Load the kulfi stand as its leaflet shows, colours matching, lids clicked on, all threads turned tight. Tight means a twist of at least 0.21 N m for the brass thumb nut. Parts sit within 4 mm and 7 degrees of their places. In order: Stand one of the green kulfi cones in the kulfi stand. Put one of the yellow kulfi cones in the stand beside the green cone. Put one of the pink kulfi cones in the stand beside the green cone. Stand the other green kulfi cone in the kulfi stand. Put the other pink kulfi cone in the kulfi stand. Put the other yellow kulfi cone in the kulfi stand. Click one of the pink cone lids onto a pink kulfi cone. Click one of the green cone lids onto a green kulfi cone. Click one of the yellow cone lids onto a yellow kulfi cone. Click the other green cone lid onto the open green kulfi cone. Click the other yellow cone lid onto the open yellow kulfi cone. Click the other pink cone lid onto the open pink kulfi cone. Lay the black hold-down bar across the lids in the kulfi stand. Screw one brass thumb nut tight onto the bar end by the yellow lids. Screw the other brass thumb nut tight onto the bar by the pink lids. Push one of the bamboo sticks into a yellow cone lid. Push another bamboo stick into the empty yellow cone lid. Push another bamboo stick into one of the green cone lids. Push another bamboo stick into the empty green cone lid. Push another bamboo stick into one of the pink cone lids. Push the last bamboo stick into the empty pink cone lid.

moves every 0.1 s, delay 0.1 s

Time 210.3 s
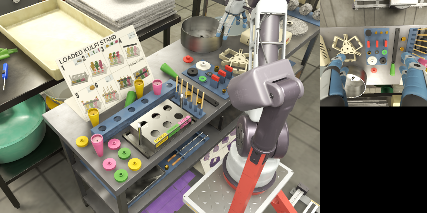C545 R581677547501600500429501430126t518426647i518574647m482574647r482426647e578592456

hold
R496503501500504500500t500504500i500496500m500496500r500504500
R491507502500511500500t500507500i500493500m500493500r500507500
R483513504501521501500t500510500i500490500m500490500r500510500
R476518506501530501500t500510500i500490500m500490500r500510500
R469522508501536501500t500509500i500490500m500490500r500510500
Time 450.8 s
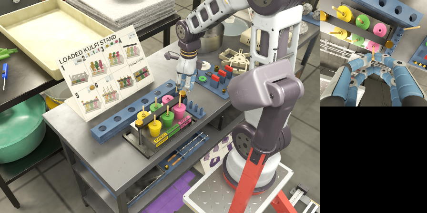C545 R526696465500600500537500593001t518491646i518508646m482505645r482494645e563569407

R501534500t500508496i500489495m500489495r500511495
R501530500t500503499i500496499m500496499r500504499
R501523500t500499500i500501500m500501500r500499500
R500515500
R500509500m500501499r500499499
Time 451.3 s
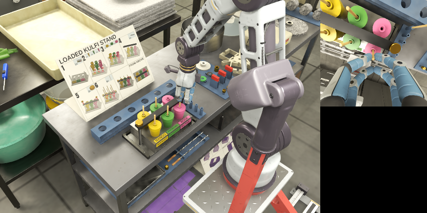C545 R526710466500600500537500593004t518489646i518509646m482507646r482493646e557573417

Rt500499500i500501500
Rt500497500i500503500m500503500r500497500
Rt500492500i500508500m500508501r500492501
Rm500509501r500491501
Rt500496500
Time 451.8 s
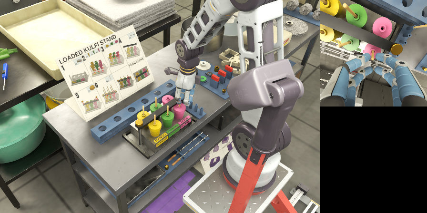C545 R526711466500600500537500593016t518483646i518515646m482513646r482486646e557573418

R500499500m500504500r500496500
R500492500m500502500r500498500
R500484501
R500476504
R499473511
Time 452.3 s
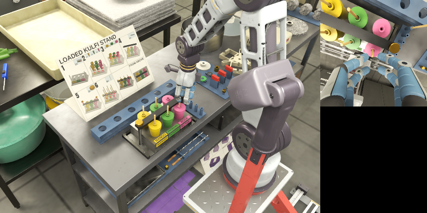C545 R526705466500600500537500593020t518482646i518518646m482517646r482483646e559571414

R499481523
R499493536
R500503545
R499507550
R499509553
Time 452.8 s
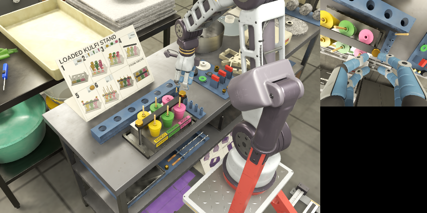C545 R526700482500600500537500593020t518482646i518518646m482517646r482483646e559573419

R499509553
R499509547
R499510539
R500511526
R500513513
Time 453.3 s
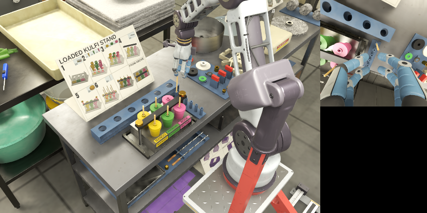C545 R525706507500600500537500593020t518482646i518518646m482517646r482483646e553584440

R499509504
R499504501
hold
R500500500
R500501500
R501507500
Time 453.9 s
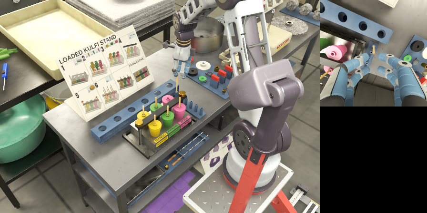C545 R524708508500600500537500593020t518482646i518518646m482517646r482483646e553585442

R501515500
R501520500
R500520499i500499500
R500514499t500504500i500496500m500496500r500504500
R500507500
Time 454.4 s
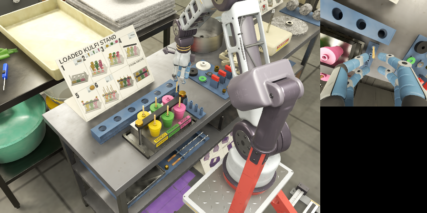C545 R525717508500600500537500593018t518483646i518517646m482517646r482483646e551588446

Rt500504500i500495500
R500501500t500504500i500495500m500496500r500504500
Rt500504500i500495500m500496500r500504500
R500500500t500504500i500495500m500496500r500504500
R500496500t500504500i500495500m500496500r500504500
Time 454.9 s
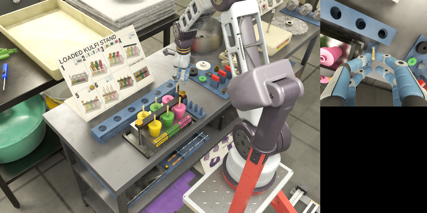C545 R525717508500600500537500593004t518489646i518510647m482511646r482489646e551589447

R500491500t500502500i500498500m500496500r500504500
R500486500t500499500i500500499m500496500r500504500
R500484500i500500499m500496500r500504500
R500485500t500503499i500495498m500498499r500502499
R500489500t500508497i500488496m500492496r500508496
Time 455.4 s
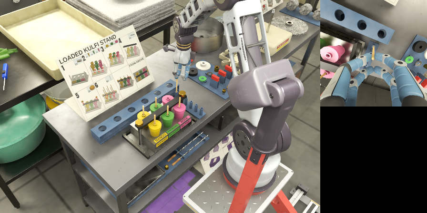C545 R525712508500600500537500593005t518489647i518510647m482507647r482493647e552586444

R500494500t500512495i500483493m500486493r500514493
Rt500512495i500482492m500485493r500515493
Ri500483492m500486493r500514493
hold
R500499500
R500492500
R499482499
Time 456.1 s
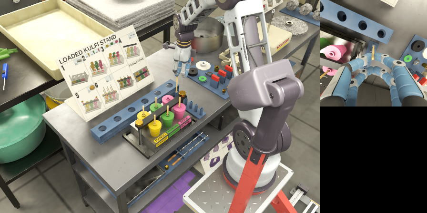C545 R525709508500600500537500593000t518491646i518507646m482505646r482494646e553585442

R497470493
R494462484
R489460471
R486465461
R484469455
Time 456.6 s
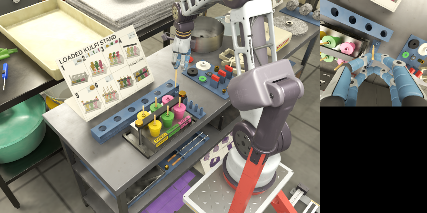C545 R522692499500600501537499593000t518491646i518507646m482505646r482494646e556576427

R484471455
R486475461
R489481469
R493493480
R496504489
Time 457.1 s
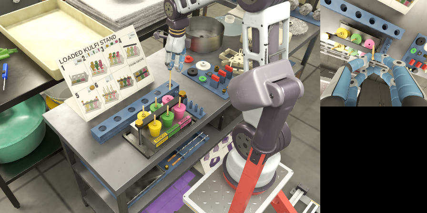C545 R516680481500600501537499593000t518491646i518507646m482505646r482494646e560571412

R498507496
hold
R500501500
hold
hold
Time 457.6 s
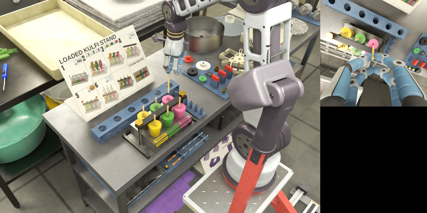C545 R514682477500600500537499593000t518491646i518507646m482505646r482494646e560571411

hold
R500507500
R499513499
R499516499
R500514499
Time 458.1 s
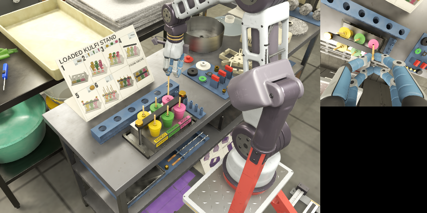C545 R514686477500600500537500593000t518491646i518507646m482505646r482494646e558571413

R500513500
R500513500
R501519500
R501528501
R501534501
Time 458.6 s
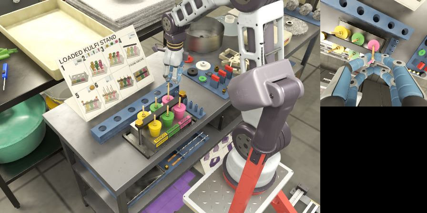C545 R514696477500600500537500593000t518491646i518507646m482505646r482494646e555573418

R501534501t500509496i500487494m500490495r500510495
R501529500t500503499i500496499m500496499r500504499
R500524500t500499500i500501500m500501500r500499500
R500515500
R500508500
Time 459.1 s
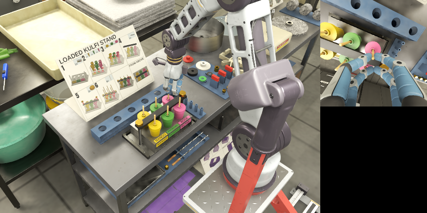C545 R515709478500600500537500593004t518489647i518509647m482507646r482493646e550577425

R500503500t500499500i500501500m500501500r500499500
Rt500497500i500503500m500503500r500497500
Rt500493499i500508499m500508500r500492500
Rt500493499i500508499m500509500r500491500
Rt500496500i500506500
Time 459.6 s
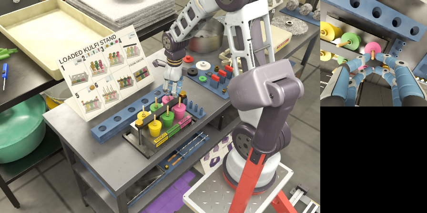C545 R515710478500600500537500593016t518483646i518515646m482513646r482487646e550577426

Rm500505501
R500496500r500498501
R500490500
R500480500
R500468500
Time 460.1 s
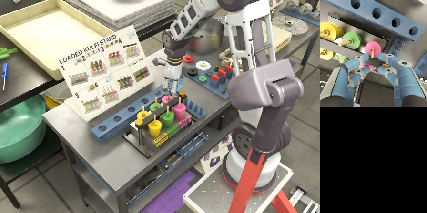C545 R515706478500600500537500593019t518482647i518517646m482518647r482482647e552576423

R500461500t500497500i500504500m500503500r500497500
R500460500t500494500i500507500m500507500r500493500
R499465501t500491500i500510500m500510500r500490500
R500474500t500490500i500510500m500510500r500490500
R500485500
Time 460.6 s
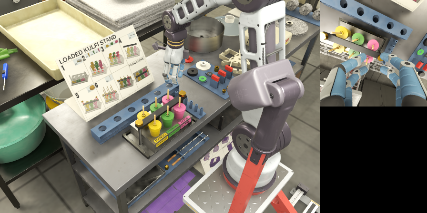C545 R515688478500600501537499593037t518473647i518527647m482527647r482473647e558572414

hold
Rt500499500
hold
hold
hold
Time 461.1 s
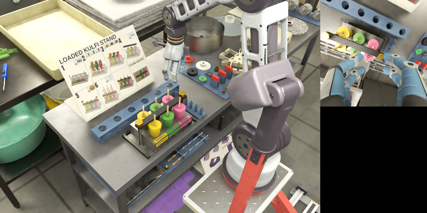C545 R515686478500600500537500593045t518469647i518530647m482530647r482470647e558571413

hold
hold
hold
hold
hold
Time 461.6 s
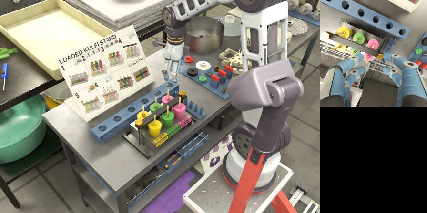C545 R515686478500600500537500593045t518469647i518530647m482530647r482470647e558571413

done
